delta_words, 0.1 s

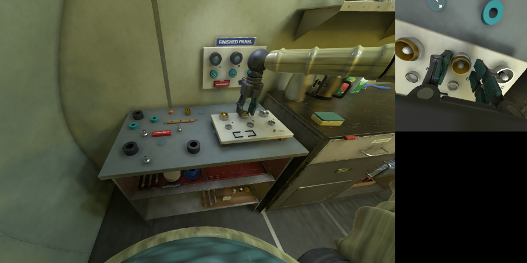R 246 355 587, 0 100 -1, 99 0 14, 52. Base. Head -8 40. Camera 437, 0 64 76, 100 0 0

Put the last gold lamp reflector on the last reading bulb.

R up 8 B500500500
